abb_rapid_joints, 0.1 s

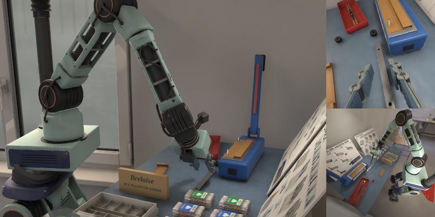R joints 26 38 -3 111 58 59 35, 492 -28 61, 22 68 -69, 95 -30 0, 36. Torso joints 363. Base. Camera 512 -1081 463, -13 97 -20, 99 13 -1
MoveAbsJ [26.1,38.3,-3.2,111.3,58.0,59.4,34.6], vmax, fine, tool0;
g_MoveTo 36.1;
Set_torso [363.4];
Set_base [0.0,0.0,0.0];

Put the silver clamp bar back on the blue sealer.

MoveAbsJ [25.9,37.9,-3.3,111.6,58.2,58.8,34.8], vmax, fine, tool0;
Set_base [-0.1,-0.2,0.0];
